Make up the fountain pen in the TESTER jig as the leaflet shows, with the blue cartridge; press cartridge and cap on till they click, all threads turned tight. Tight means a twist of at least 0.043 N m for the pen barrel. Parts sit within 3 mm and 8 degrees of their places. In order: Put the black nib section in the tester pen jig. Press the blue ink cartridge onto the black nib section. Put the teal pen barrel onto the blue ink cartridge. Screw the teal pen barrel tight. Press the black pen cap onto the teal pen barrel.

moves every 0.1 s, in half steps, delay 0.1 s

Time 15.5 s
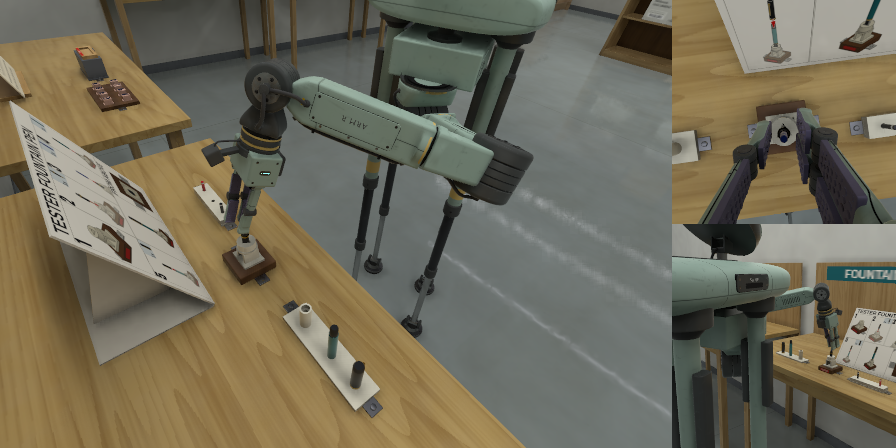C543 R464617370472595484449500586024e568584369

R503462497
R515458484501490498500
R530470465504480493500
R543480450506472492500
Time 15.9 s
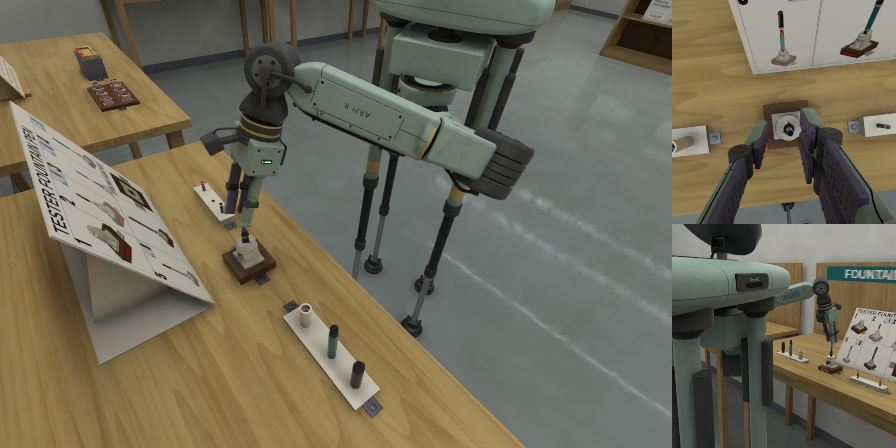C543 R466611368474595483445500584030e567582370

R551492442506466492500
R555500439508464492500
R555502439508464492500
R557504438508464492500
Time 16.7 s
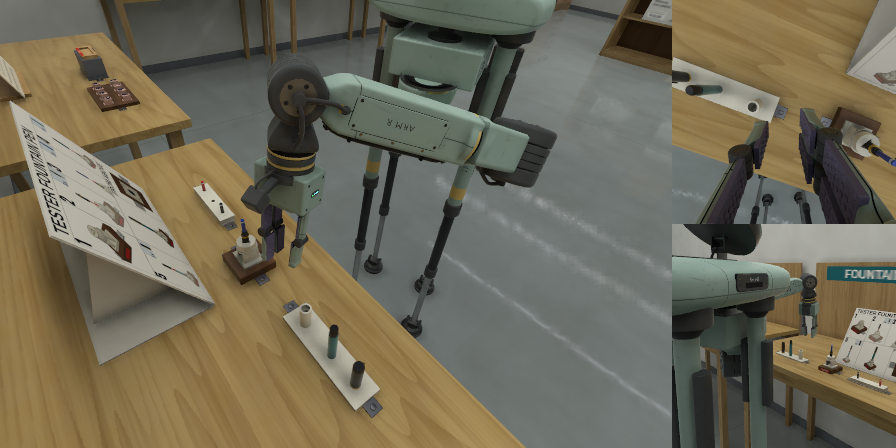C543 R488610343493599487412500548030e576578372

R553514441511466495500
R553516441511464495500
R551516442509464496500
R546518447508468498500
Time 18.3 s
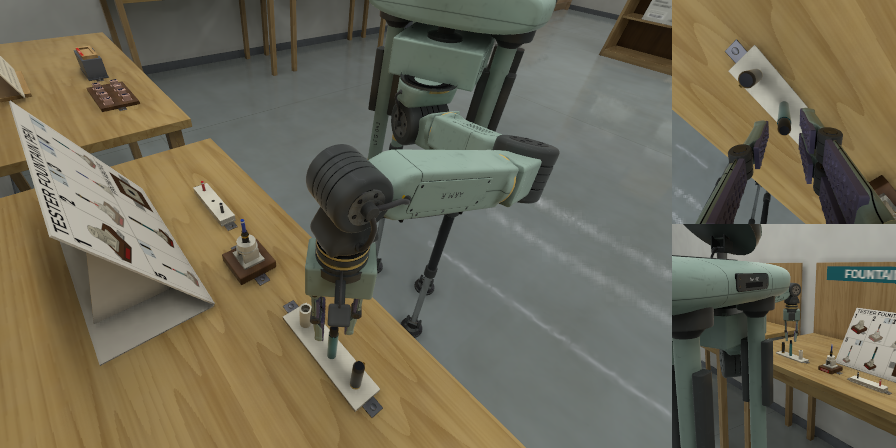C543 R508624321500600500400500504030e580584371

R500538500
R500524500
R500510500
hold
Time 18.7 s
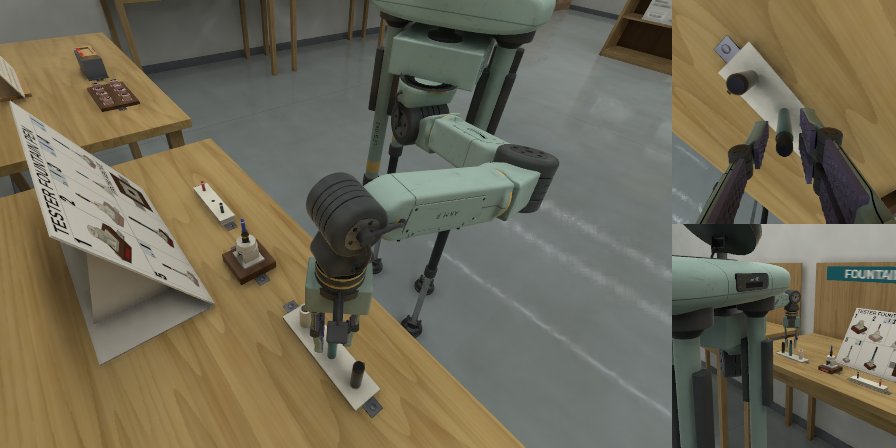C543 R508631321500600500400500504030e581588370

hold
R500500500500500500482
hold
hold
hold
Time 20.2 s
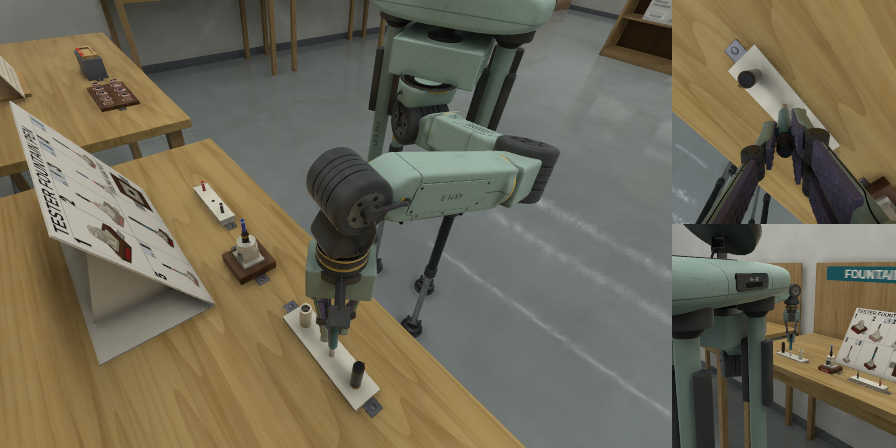C543 R508622321500600500400500504014e580584371

R449440558
R438448573
R430456582
R428462582
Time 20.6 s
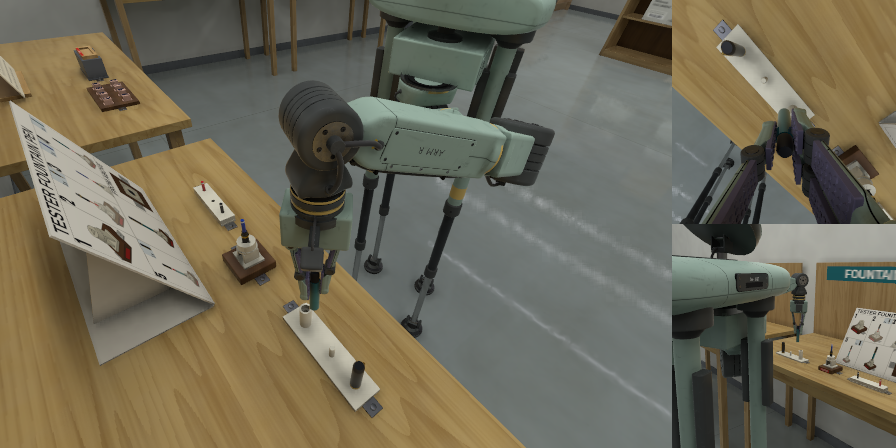C543 R498609332500600500400500504014e574576372

R425466585
R425470587
R425476585
R423480587e439486505
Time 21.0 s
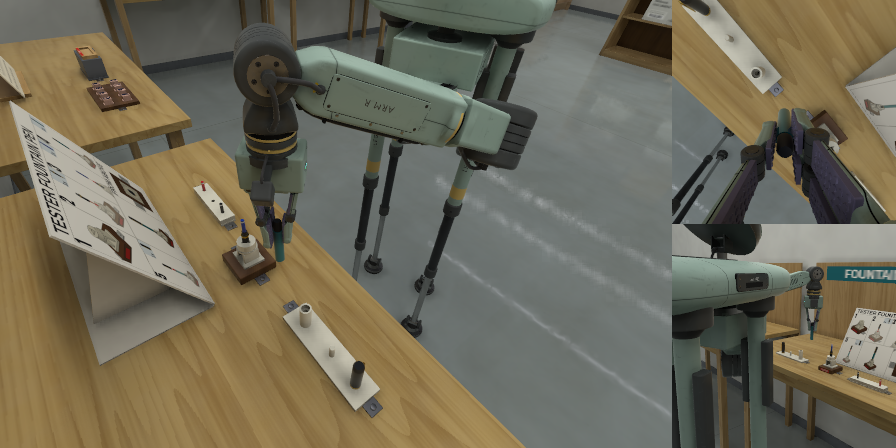C543 R483602350500600499400500504014e565571373

R428486582
R436494574
R458508548
R476520529
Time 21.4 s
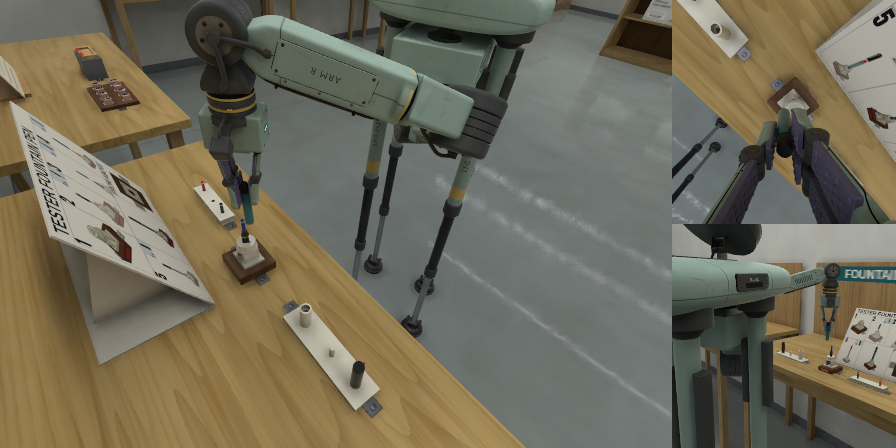C543 R468599367500600500400500504014e553567375

R492520508
hold
hold
hold
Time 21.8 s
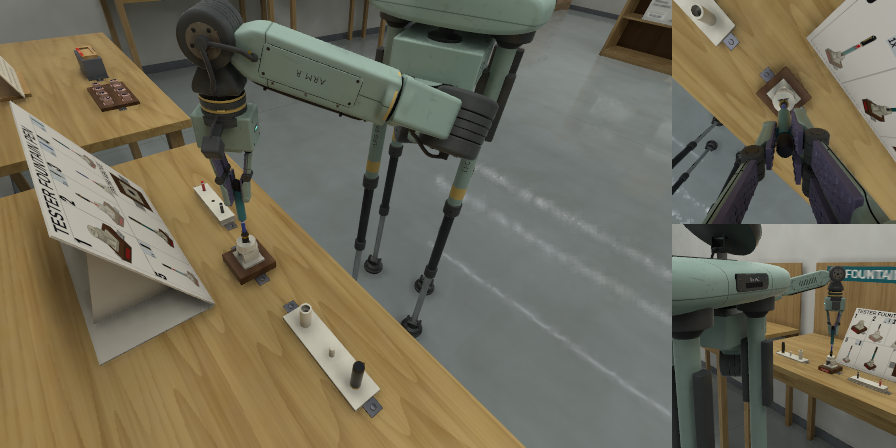C543 R465602370500600500400500504014e551568375

hold
R500514500
R500528500
R500534500
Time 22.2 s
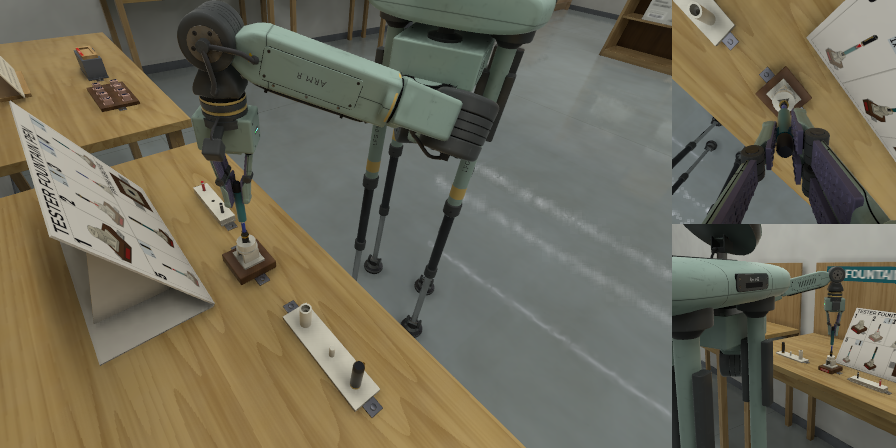C543 R465604370500600500400500504014e551569374

R500530498
R500524500
R500518500
R500514500
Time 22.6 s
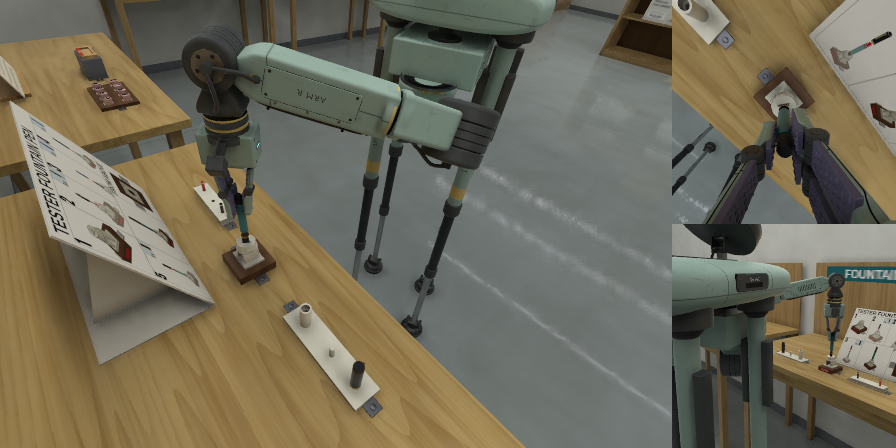C543 R465609370500600500400500504014e552571373

R500512500
hold
hold
hold
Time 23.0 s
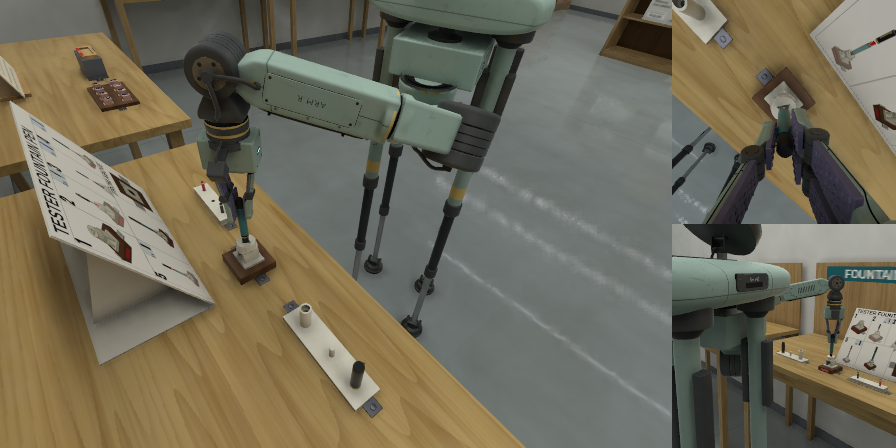C543 R465611370500600500400500504014e552572373

R500500500500544500500
R500500500500590500500
R500502500500610500500
R500502500500612500500
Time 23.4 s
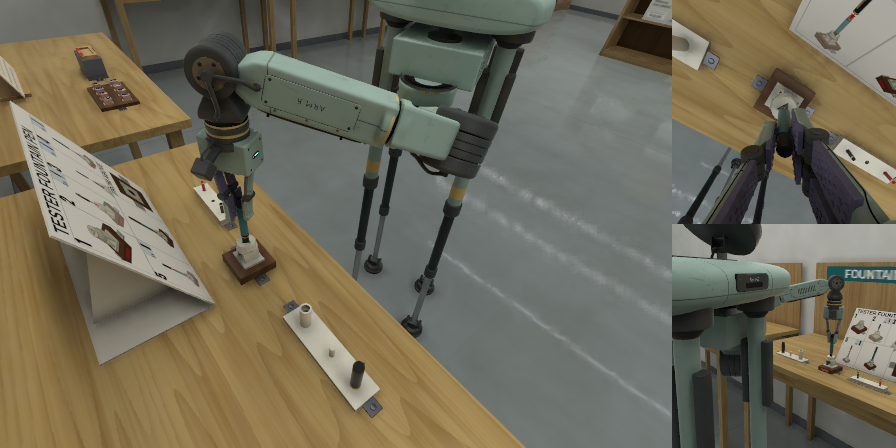C543 R465611370500600500410500543014e552574372

R500502500500610500500e500506498
R500502498500612500500
R500502498500610500500e500498500
R500502498500612500500e502496501
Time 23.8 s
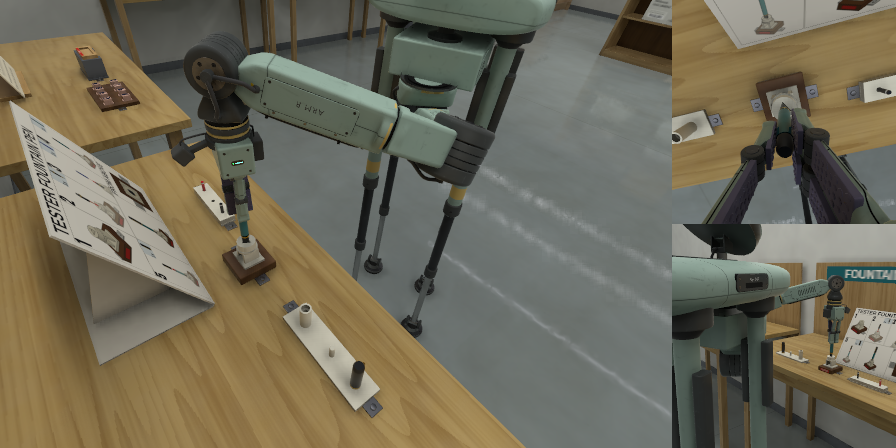C543 R465611370500600500468500595014e551577371

R500502500500612500500
R500502500500610500500e500502500
R500502500500612500500e500498500
R500502498500610500500
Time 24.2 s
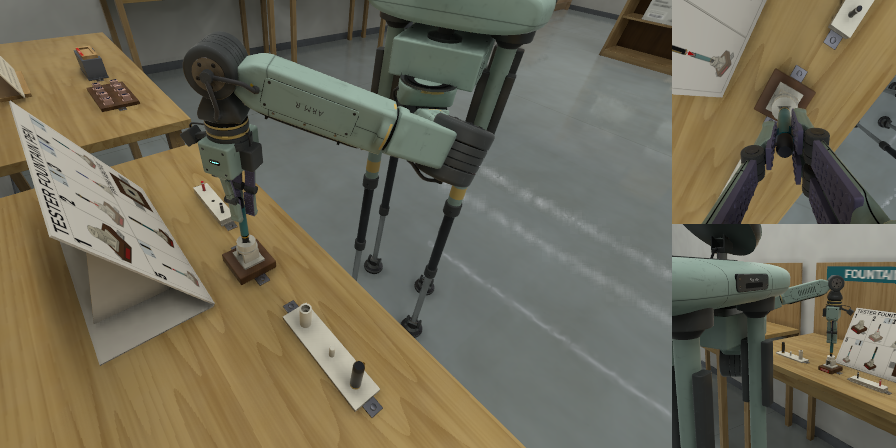C543 R465611370500600500545500589014e551577371

R500502500500614500500e500494502
R500502500500610500500
R500502500500610500500
R498502500500614500500e498498500
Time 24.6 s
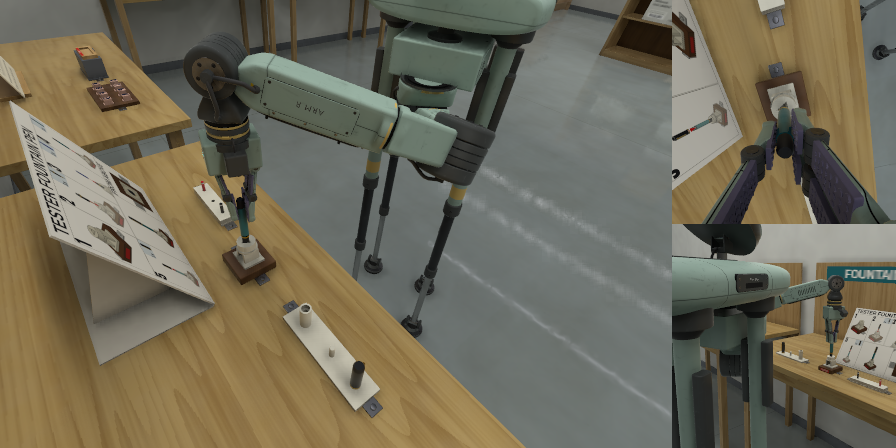C543 R465611370500600500595500530014e551577371

R498500499500612500500
R500500500500610500500e500498500
R500502500500612500500e502494501
R500502500498612500500
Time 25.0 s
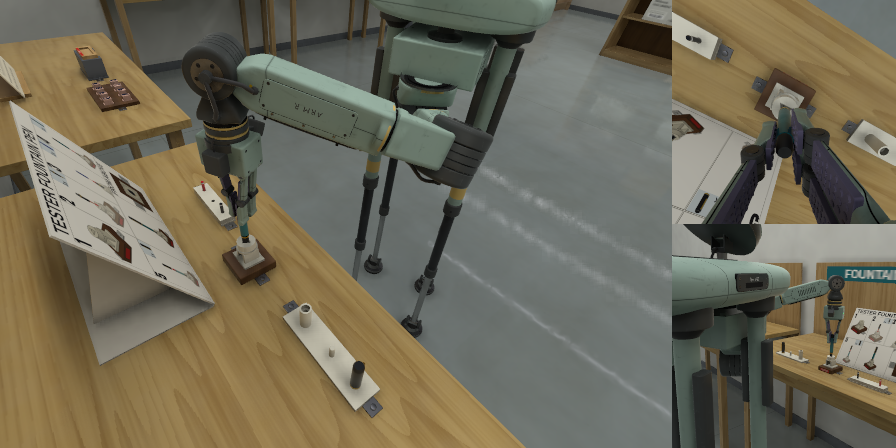C543 R465611370500600500588500452014e551578371

R500502500500612500500
R500500500500608500500
R500500500500580500500
R500500502500550500509
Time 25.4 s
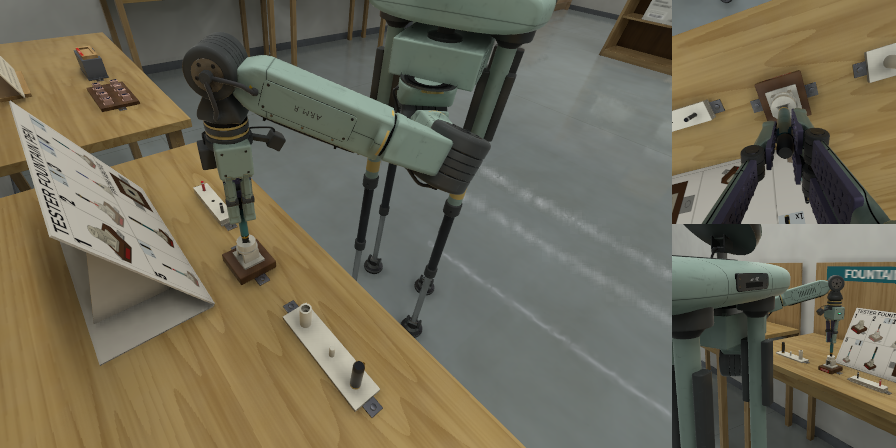C543 R465611370500600500530500405014e550580370

R498500500500524500500
hold
hold
R500500500500492500500
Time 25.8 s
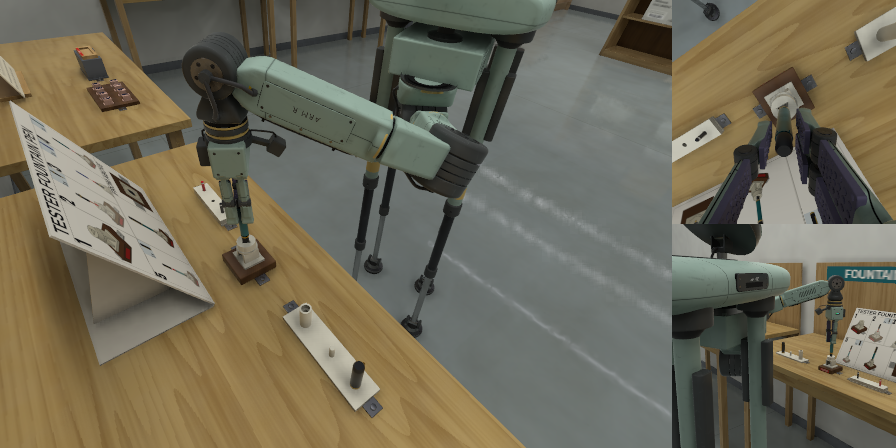C543 R465611370500600500514500401023e549582370

R500500500500454500500
R500500500500412500500
R502500500500390500500e511468510
R502500500500386500500
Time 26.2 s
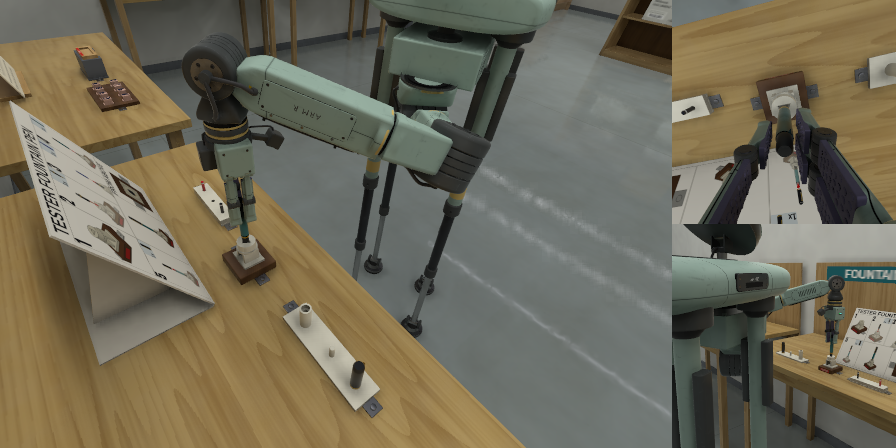C543 R464612370500600500552500415023e550580370

R501500498500384500500
R500500498500384500500
R500500500500386500500
R500500500500386500500
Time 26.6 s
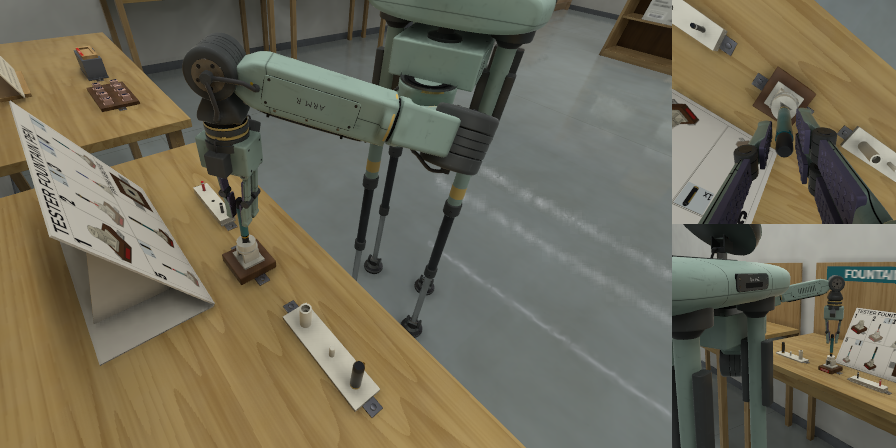C543 R465612370500600500598500480023e552573372

R500500500500384500500
R500500500500388500500e503488505
R500498500500386500500
R502500500500386500500e502500500
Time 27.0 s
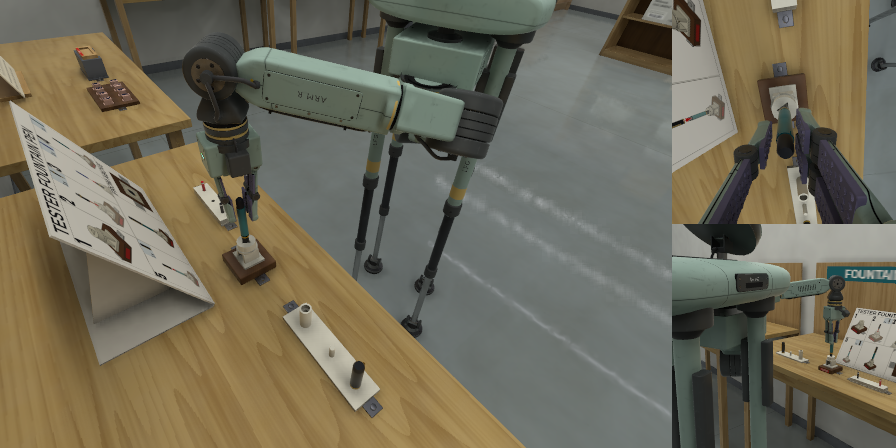C543 R465612370500600500581500558023e553568374

R502500500500386500500e503504497
R500500500500384500500e501510496
R500500500500386500500e502502500
R500500500500386500500e502496501
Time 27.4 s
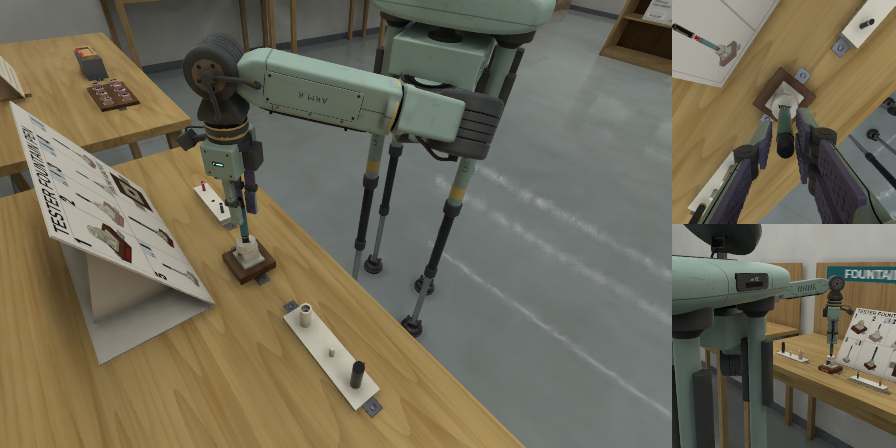C543 R465612370500600500512500599023e553568374

R500500500498386500500e502500500
R500500500500386500500
R500500500500386500500e500502500
R502498500500384500500e500498500
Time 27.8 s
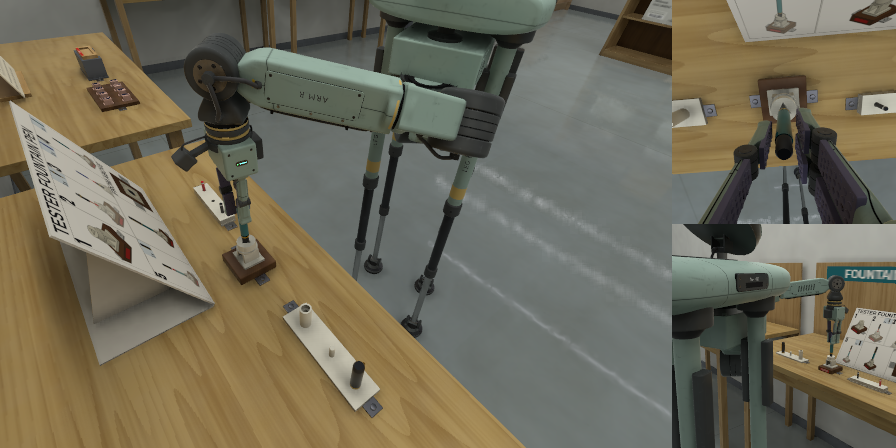C543 R465612370500600500436500577023e554568375

R500500502500386500500e499510496
R500500500500384500500
R500502500500388500500e496502499
R500500500500388500500e500502498
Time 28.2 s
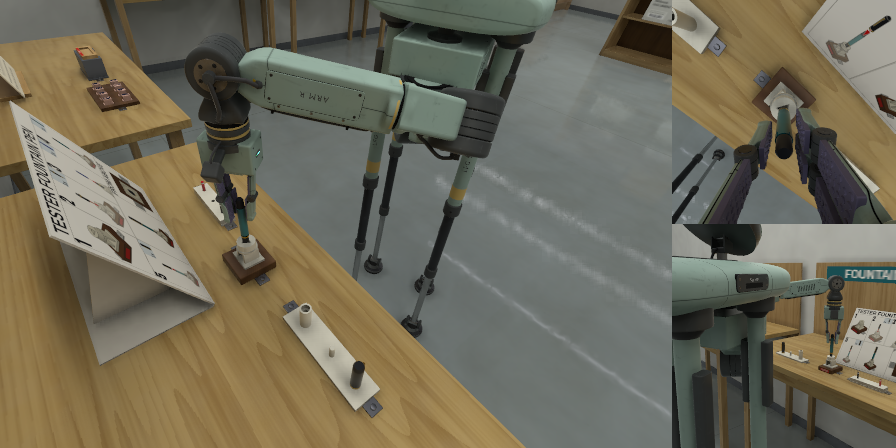C543 R465612370500600500400500506023e554568375

R499502502500384500500e497508497
R500500500500384500500e498500500
R500498500500384500500
R500498500500390500500
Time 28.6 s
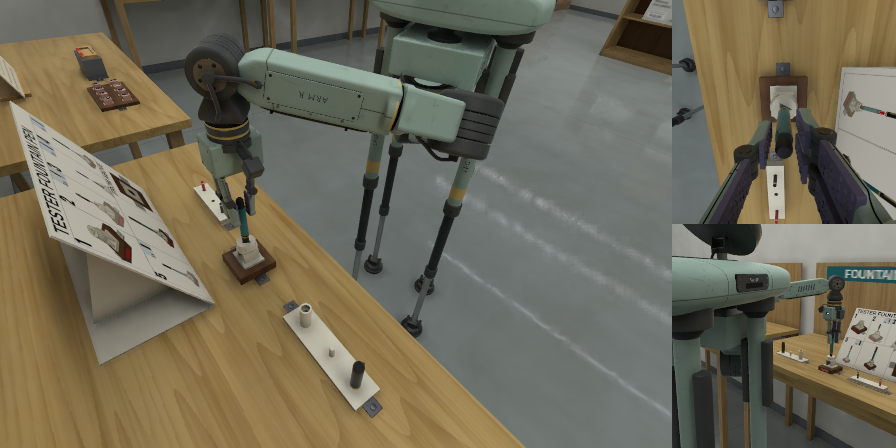C543 R465612370500600500428500431023e553569374

R500500500500418500500
R500500500500448500500
R500500500500476500500
hold
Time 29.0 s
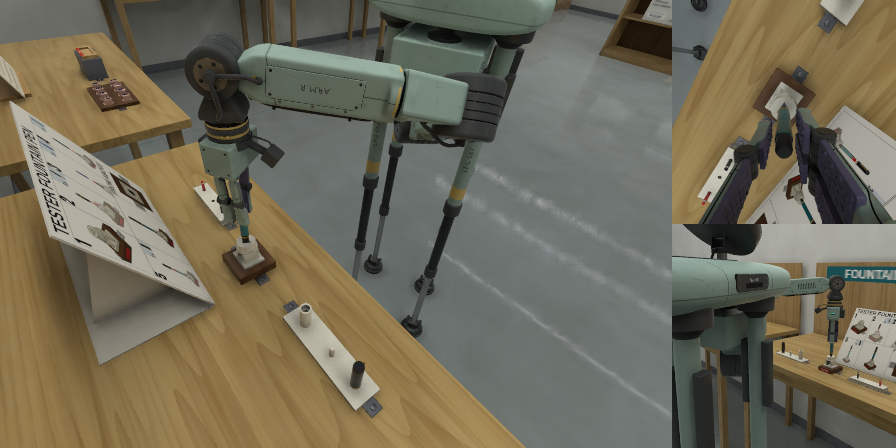C543 R465612370500600500472500404023e554563377

hold
R500500500500502500489
hold
hold
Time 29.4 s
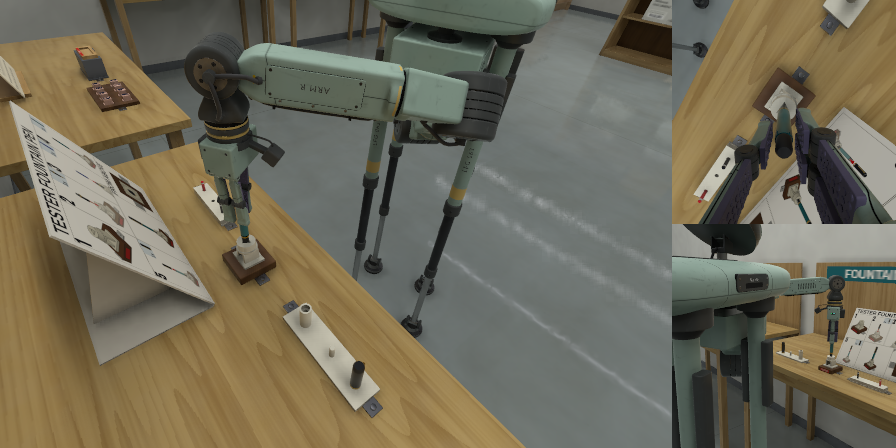C543 R465612370500600500473500404020e554563377

hold
hold
hold
R500500500500544500500e499522488
R500500500500590500500
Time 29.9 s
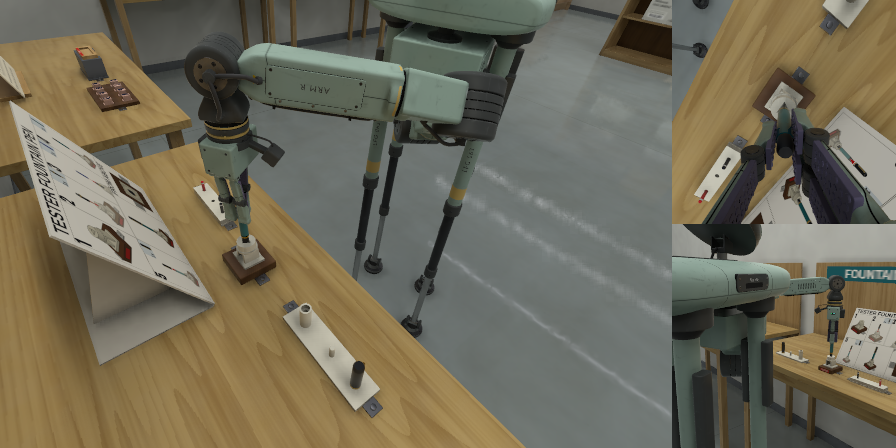C543 R465611370500600499470500405014e554563377

R500502500502610500500
R500502500502612500500
R500500500500612500500
R500500500500612500500
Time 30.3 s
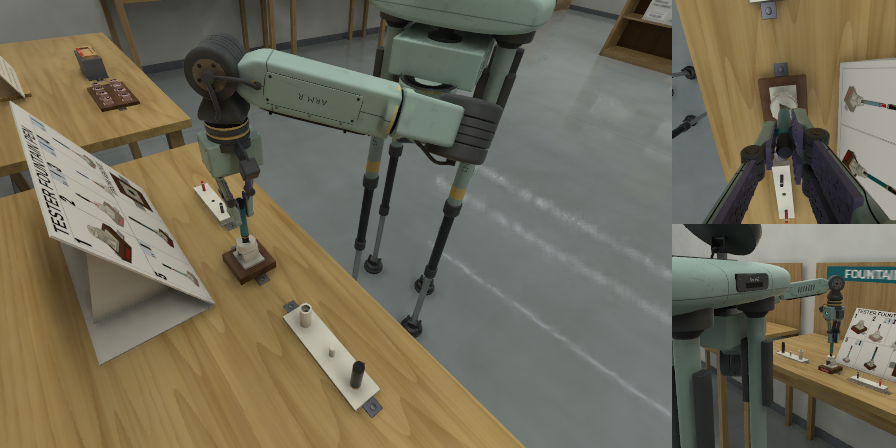C543 R465612370500600500411500454014e553570374

R500502500500612500500
R500502500500614500500
R500502500500614500500
R500502500500614500500e497508497
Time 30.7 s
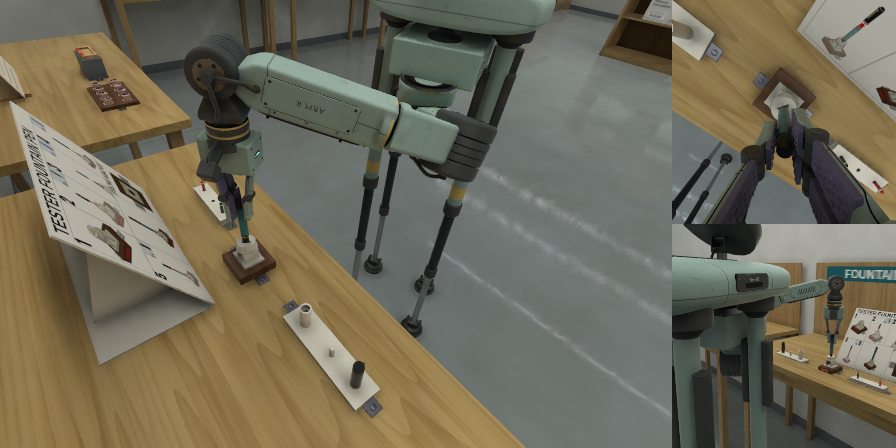C543 R465612370500600500405500532014e552576371

R500502498500614500500
R500502498500612500500e498506499
R500502500500612500500e500496502
R500502500500614500500
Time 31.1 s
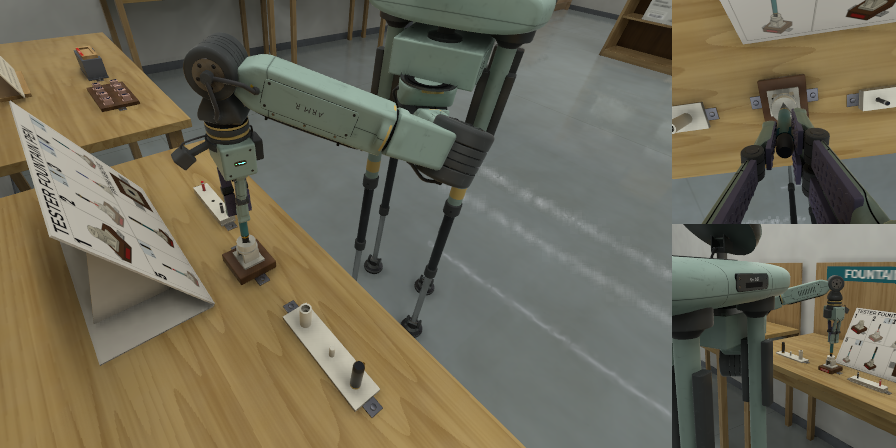C543 R465612370500600500459500591014e551578371

R500502500500612500500e500498500
R498502499500614500500e500494502
R500502500500612500500
R500502500500614500500e498498500
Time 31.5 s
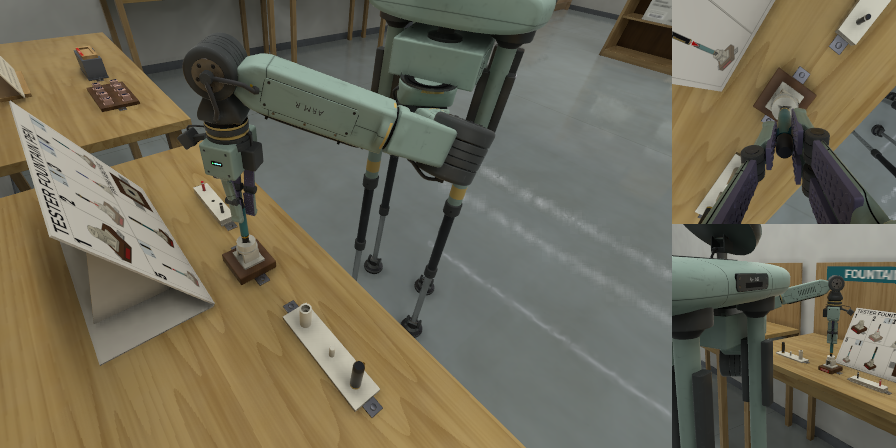C543 R465612370500600500537500593014e551577371

R500502500500614500500
R500502500500614500500e498506499
R498502500500614500500e500496502
R500502500500614500500
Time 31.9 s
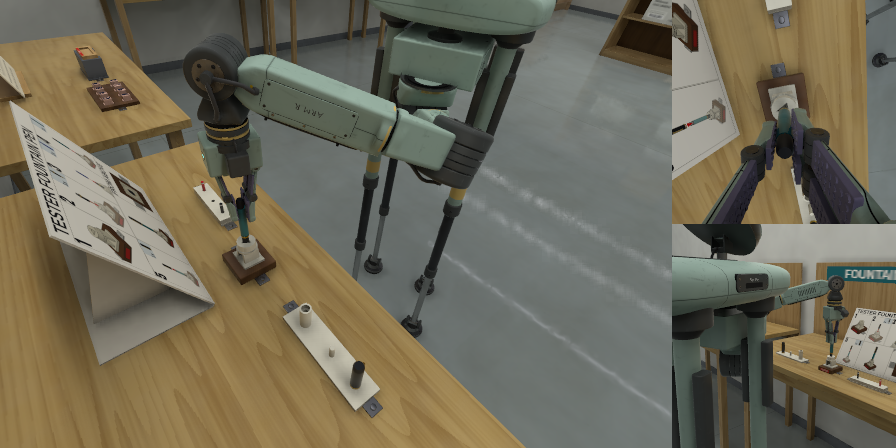C543 R465612370500600500593500536014e551578371

R500502500500612500500e500502498
R500500500500614500500e502492501
R500502500500612500500
R500502500500612500500e498508499
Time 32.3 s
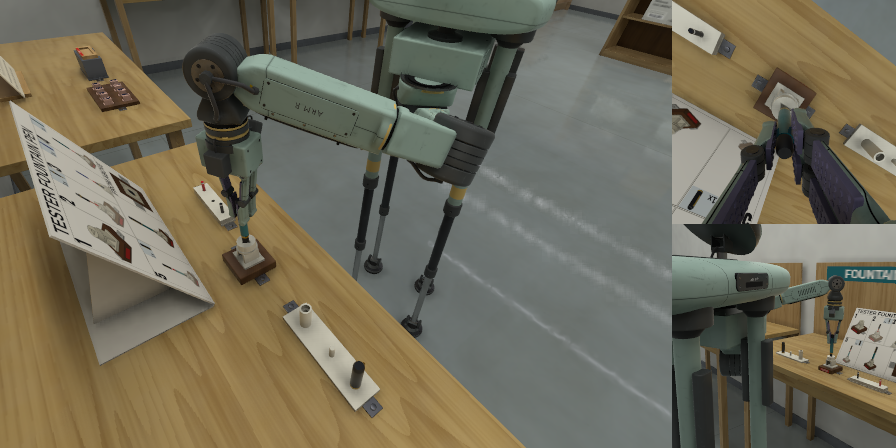C543 R465612370500600500590500457014e551577371

R500500500500612500500e500496502
R500500500500608500500
R500500500500580500500
R500502500500552500509
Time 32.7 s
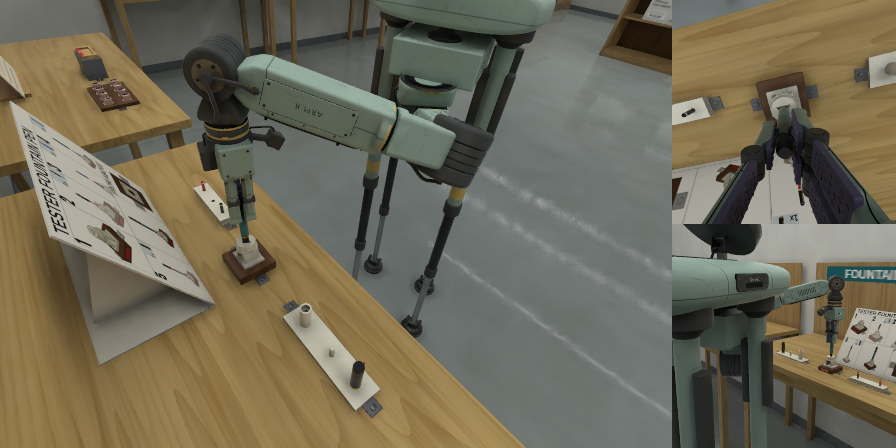C543 R465612370500600500535500406014e551578371

R500500500498524500500
hold
R500500500500500500500
R500500500500492500500
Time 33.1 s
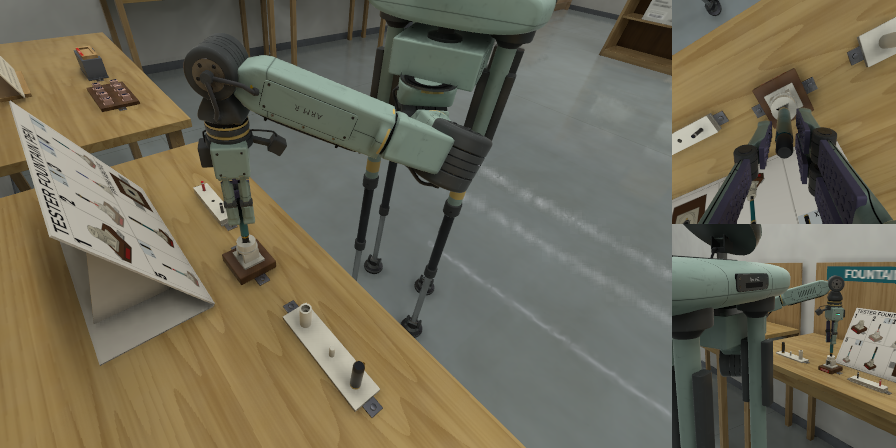C543 R465612370500600499520500402023e551579370

R500500500500454500500
R500500500500412500500
R500500498500388500500e509468510
R500500498500386500500
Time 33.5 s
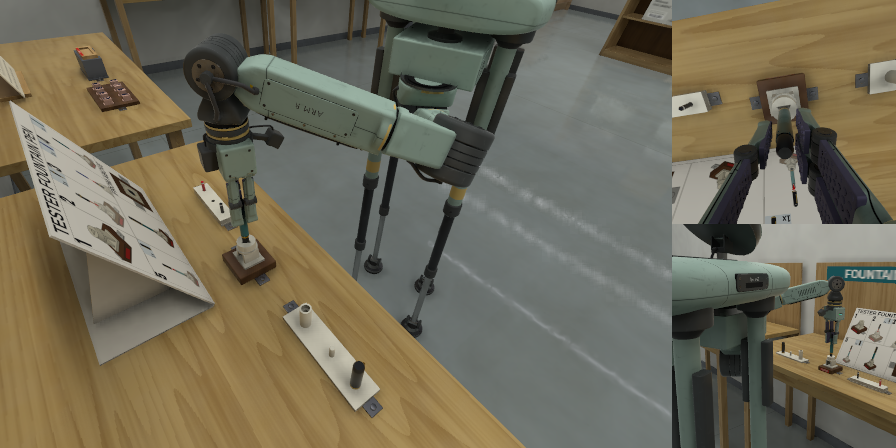C543 R465612370500600500558500418023e551577371

R500500500500386500500
R500500500500384502500
R500498500500384500500
R500500500500386500500e504480509
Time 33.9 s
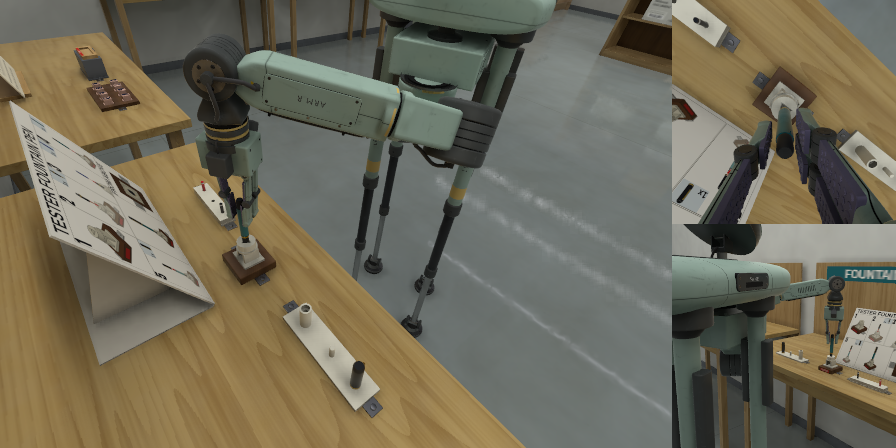C543 R465612370500600500599500487023e553571373

R500500500500386500500e503494503
R500500500500386500500e502504500
R500500500500386500500e502502500
R500500500500388500500e502496501
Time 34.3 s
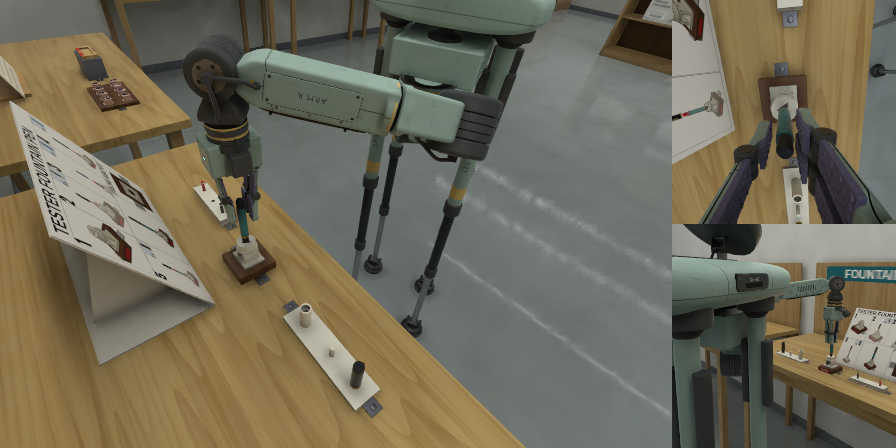C543 R465612370500600500577500563023e553569374

R501500498500386500500e502502500
R501500498500388500500
R500500500500386500500e501504498
R500498502500388500500
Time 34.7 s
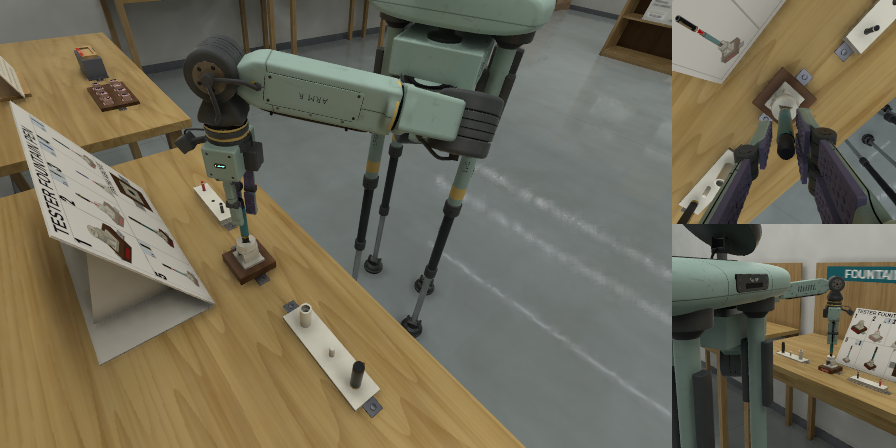C543 R465612370500600500506500600023e553568375

R500500502500386500500e502502500
R502500500500384500500e500500500
R500500500500386500500e499508496
R500500500500386500500e500502498
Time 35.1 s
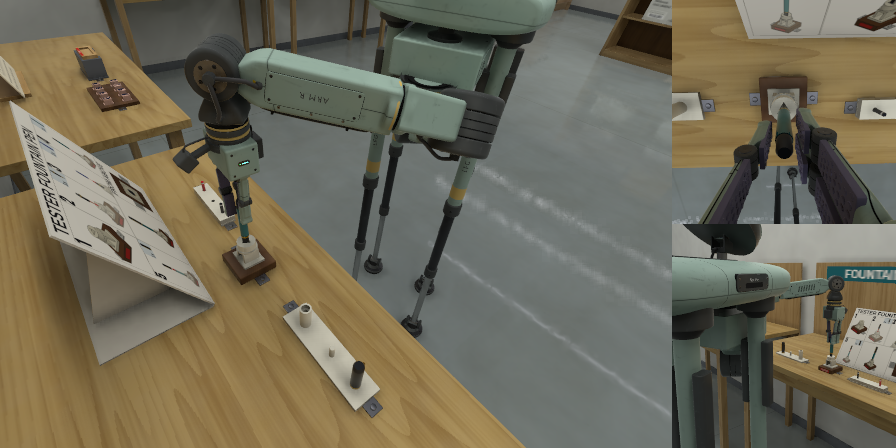C543 R465612370500600500431499573023e554568374

R500502500500386500500e500496502
R500500500500386500500e500500500
R500500500500386500500e498500500
R498500500500386500500e498504499
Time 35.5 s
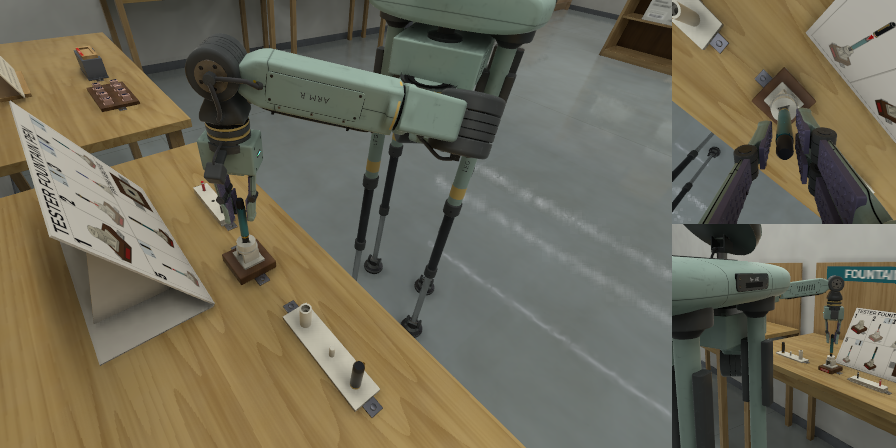C543 R465612370499600500400499501023e554568374

R500500500500384498500e499494502
R500500500500386500500e498502499
R500500500500384500500e500498502
R500500500500390500500
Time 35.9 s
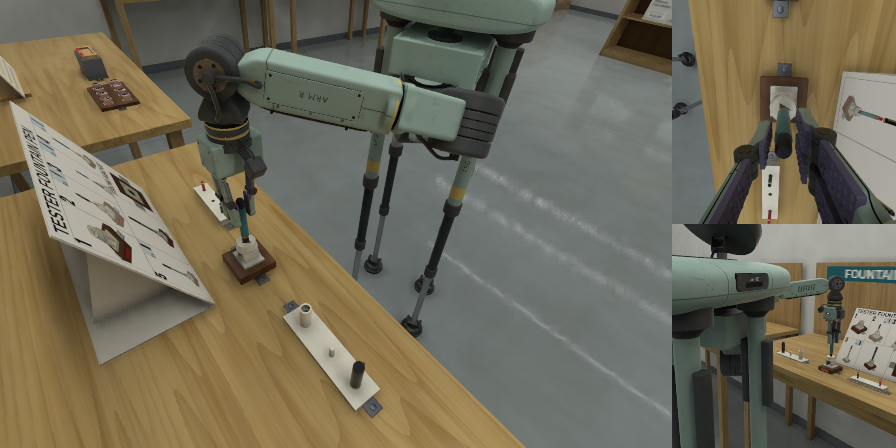C543 R465612370500600500432500427023e554568374

R500498500500420500500
R500500502500450500500
R500502500500478500500
hold
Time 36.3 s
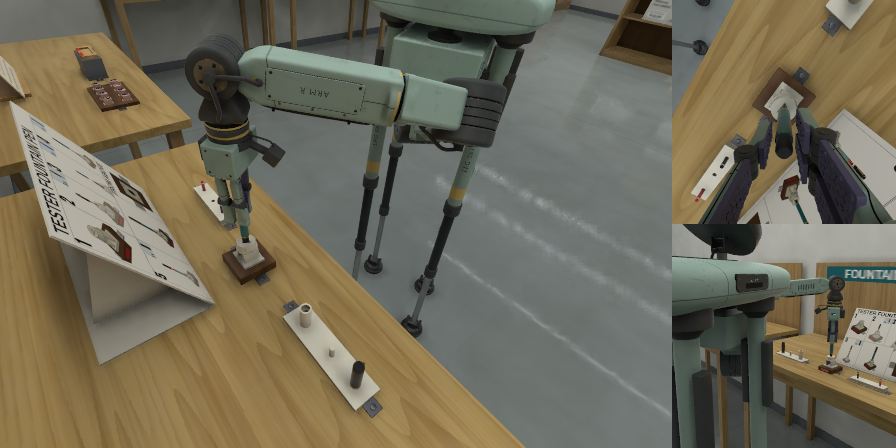C543 R465612370500600500477500403023e554565376

hold
R500498502500500500489
hold
R500500500
hold
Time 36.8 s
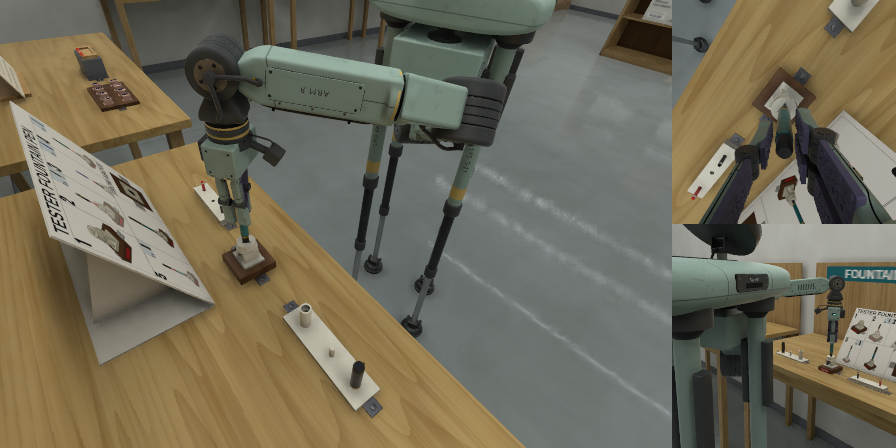C543 R465612370500600500478500402019e554565376

hold
hold
R500500500500546500500
R500500500500592500500
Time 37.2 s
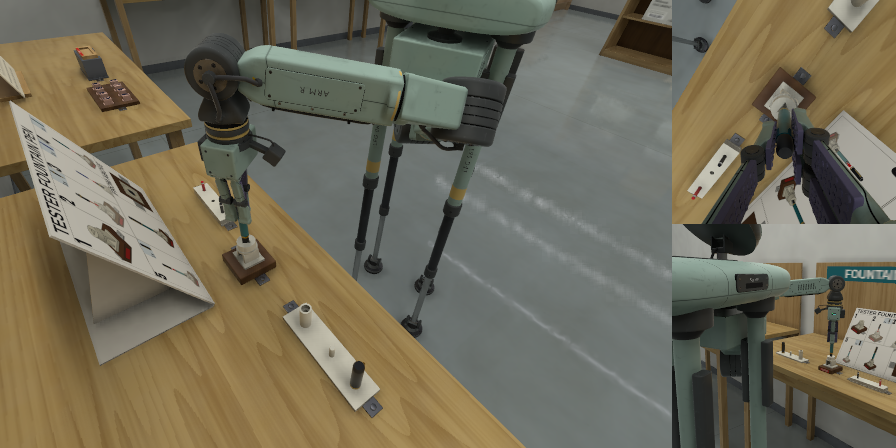C543 R465612370500600500476500403014e554565376

R500502500500614500500
R500502500500614500500e493540481
R500502500500612500500
R500502498500614500500
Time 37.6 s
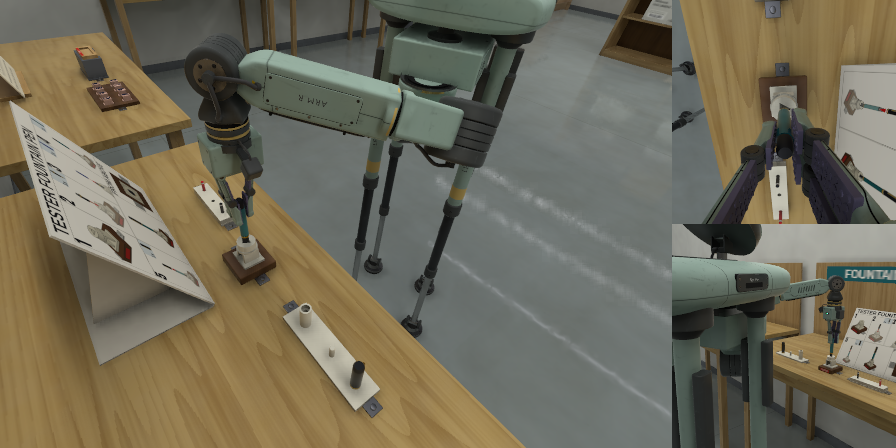C543 R465612370500600500414500450014e553571373

R500502498500614500500
R500502500500614500500
R500502500500616500500e500506498
R500502500500616500500
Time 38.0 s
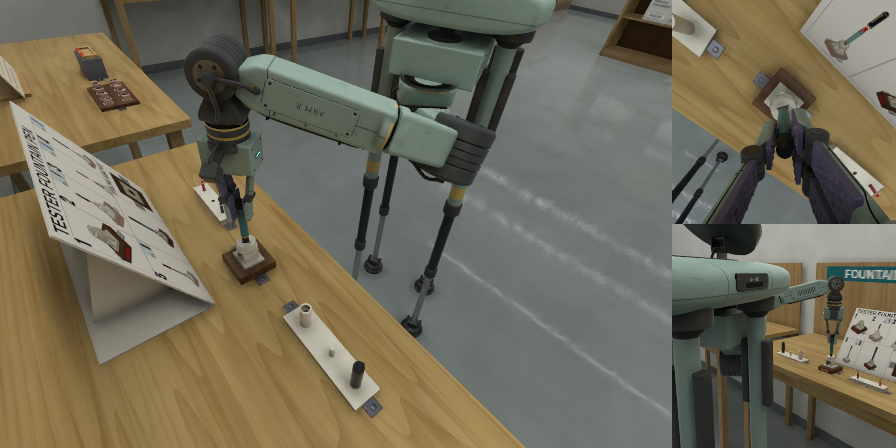C543 R465612370500600500404500529014e552577371

R500502498500614500500
R500502498500616500500e500500500
R500502500500614500500
R500502500500612500500e500500500
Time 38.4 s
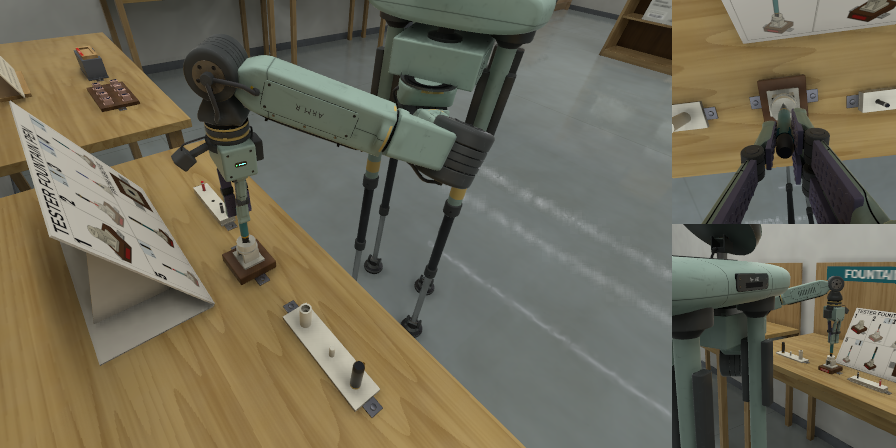C543 R465612370500600500456500590014e551578371

R498502500500614500500e500494502
R500502498500616500500
R500502500500616500500e502496501
R500502500500614500500e500494502
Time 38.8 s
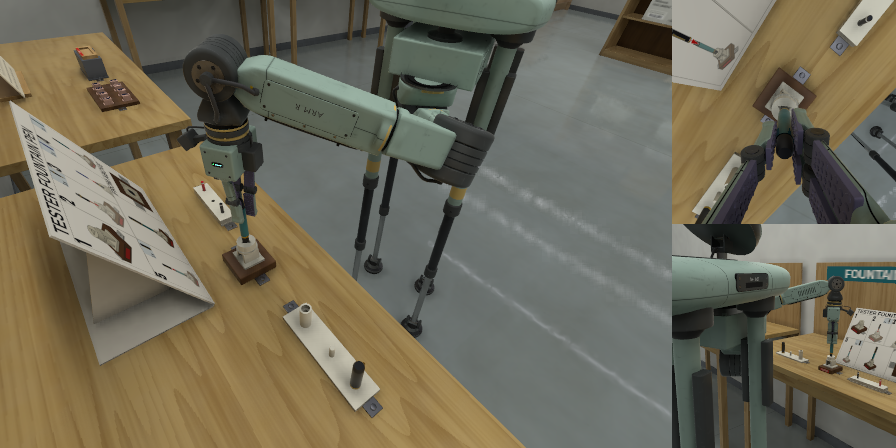C543 R465612370500600500536500593014e551578371

R500502500500612500500
R500502500500614500500e500498500
R500502500500616500500
R500502500500616500500e498506499
